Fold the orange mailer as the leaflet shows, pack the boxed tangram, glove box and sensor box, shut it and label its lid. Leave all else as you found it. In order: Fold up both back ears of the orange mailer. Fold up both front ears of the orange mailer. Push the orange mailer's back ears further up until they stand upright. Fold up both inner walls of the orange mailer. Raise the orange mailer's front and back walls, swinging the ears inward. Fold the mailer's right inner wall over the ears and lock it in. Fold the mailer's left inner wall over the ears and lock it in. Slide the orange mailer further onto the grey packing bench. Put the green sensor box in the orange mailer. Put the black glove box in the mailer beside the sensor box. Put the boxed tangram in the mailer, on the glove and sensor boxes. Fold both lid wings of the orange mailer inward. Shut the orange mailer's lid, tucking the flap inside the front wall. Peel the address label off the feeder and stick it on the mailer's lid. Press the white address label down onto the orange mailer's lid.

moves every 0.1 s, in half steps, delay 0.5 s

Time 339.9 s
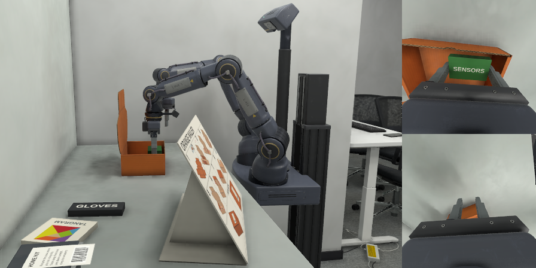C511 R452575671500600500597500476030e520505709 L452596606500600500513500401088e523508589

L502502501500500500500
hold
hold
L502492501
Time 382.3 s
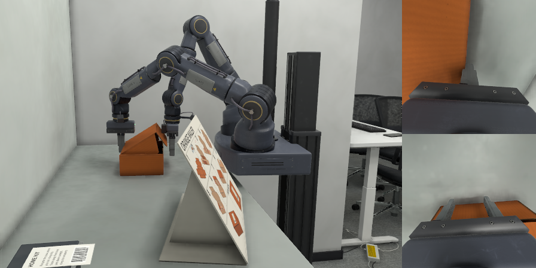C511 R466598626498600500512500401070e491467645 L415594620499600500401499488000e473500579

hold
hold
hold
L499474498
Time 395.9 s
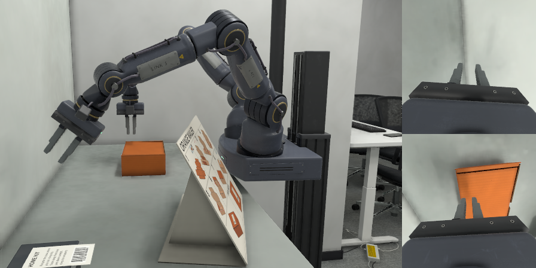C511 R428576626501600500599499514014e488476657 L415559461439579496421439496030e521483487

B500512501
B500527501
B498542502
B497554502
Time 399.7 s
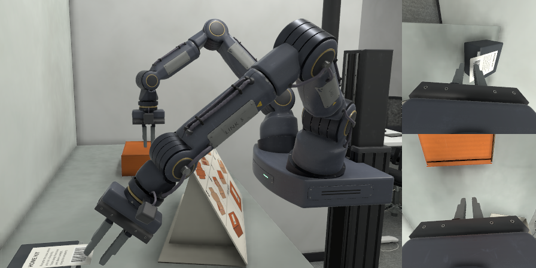C511 R453576565500600500598500519014e510476600 L452589400439579494421439492022e549496423

hold
L501498503499500502481
hold
L499504502500500500500
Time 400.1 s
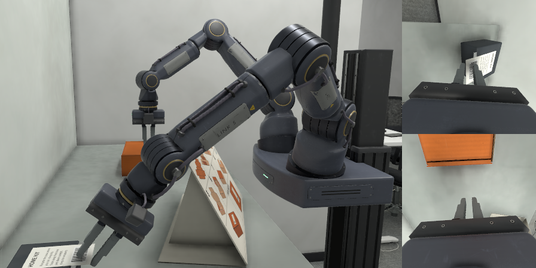C511 R453576565500600500598500519014e510476600 L448590399439579494421439493019e545499423

hold
L505520504
L505516504
L507504504
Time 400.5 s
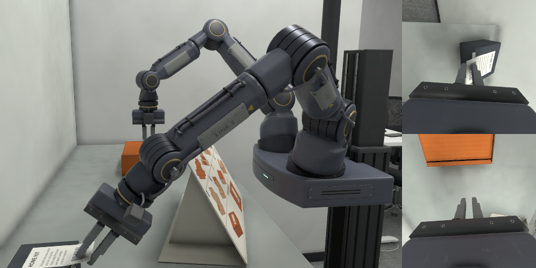C511 R453576565500600500598500519014e510476600 L448588399437578494423437493007e546498423

L509488503
L513462504
L517432506
L507402504
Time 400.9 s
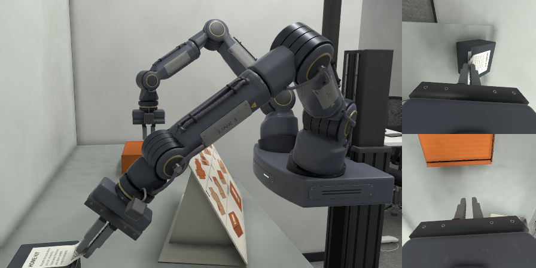C511 R453576565500600500598500519014e510476599 L447587399436577493424436493004e547498423

L505400504
L506412502
L505424504501500498500
L504448501
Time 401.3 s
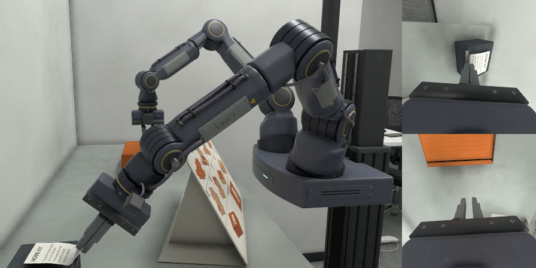C511 R453576565500600500598500519014e510476600 L448582399438578494422437493000e549493425

L502474501
hold
hold
hold
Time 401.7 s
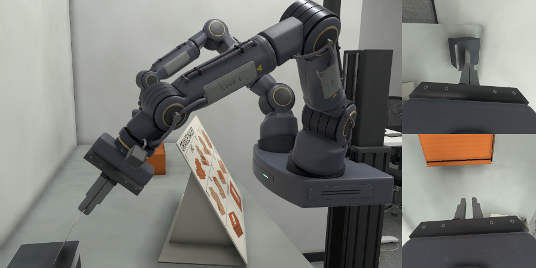C511 R453576565500600500598500519014e510476600 L449563399439579494422438493000e553484430

L495496526
L488492555
L479488592
L478486615
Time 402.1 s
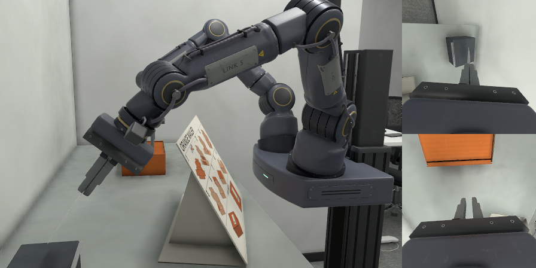C511 R453576565500600500598500519014e510476600 L449558399439579494421439493000e553483430

L481488626
R499498502 L486490630
R485498506 L492494630e478462573
R469500511 L495496629
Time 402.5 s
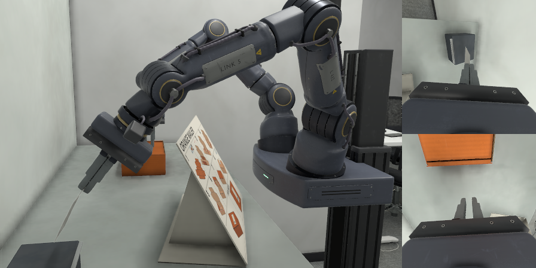C511 R453576565500600500598500519014e510476600 L448558404439579495421439493000e552481432

R454502516500502500500 L498498630
R445500519 L500498633
R440498520 L502498632
R443498519 L503498630
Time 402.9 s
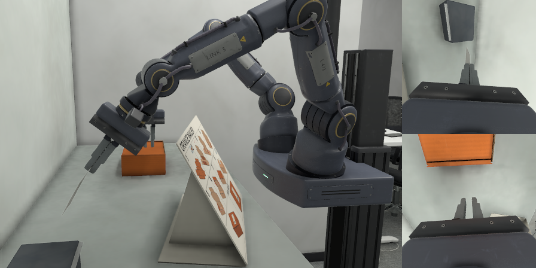C511 R452576565500600500598500519014e510476599 L443556432439579494421439493000e548471448

R451500515500502500500 L504500632
R462500513 L507500635
R480500508 L510502632
R495498503 L512500628
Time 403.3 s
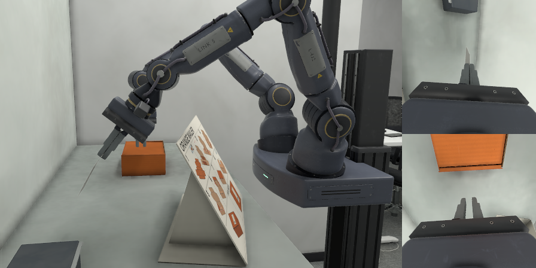C511 R442576568500600500598500518014e504482599 L443555458439579494421439493000e544465464

L513502629e500502601
L516502628
L517504630
L519504631
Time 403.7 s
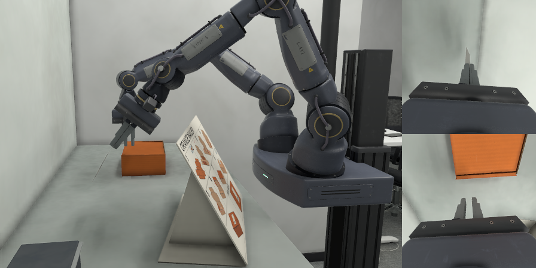C511 R432576571501600499598499517014e500488598 L443556485439579494421439493000e542462483

L520506627500502500500
L520504621
L518504603
L515502575
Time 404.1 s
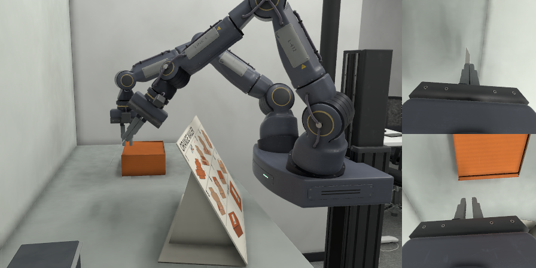C511 R432576571501600500598500517014e500488598 L446556511439579494421439493000e543463503

L510500539
hold
hold
hold
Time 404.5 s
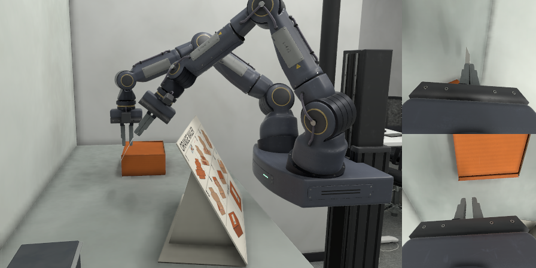C511 R432576572500600500598500517014e500488598 L449558537439579494421439494000e546467519

hold
hold
L501500496
L502500494
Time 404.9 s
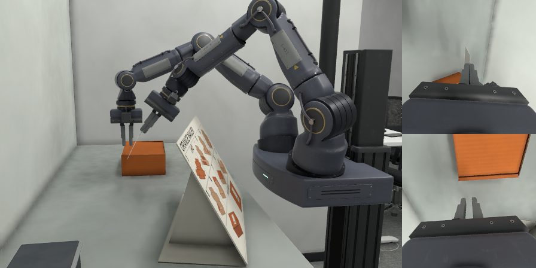C511 R432576572500600500598500517014e500488598 L451558544439579494421439493000e546468521

hold
hold
hold
B500498500
B500491500
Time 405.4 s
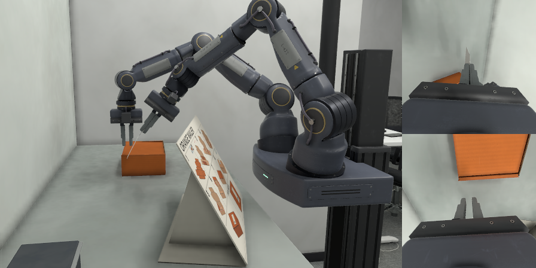C511 R432576572500600500598500517014e500488598 L451558544439579495421439494000e546468521

L503498499 B501479499
B502466498
B502454498
B503445498
B503438497
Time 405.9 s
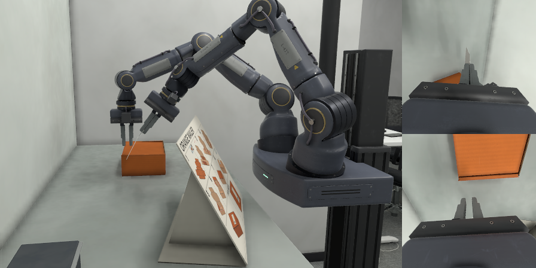C511 R432576572500600500598500517014e500488598 L451558544439579495421439494000e546467521

B503433497
B503431497
B503432497
B503435496
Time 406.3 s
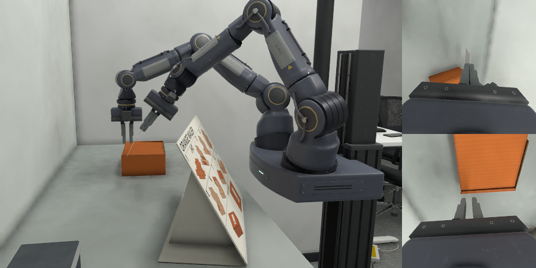C511 R430576584500600500599500517014e498488610 L448558556439579495421439494000e544467534

B503442497
B503450498
B502460498
B501471498
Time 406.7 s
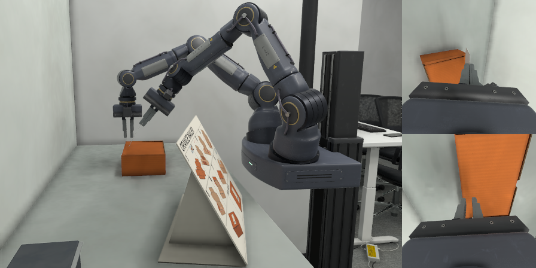C511 R424576616500600500599500516014e492488645 L443558587439579496421439495000e537467567

B500484499
hold
hold
hold
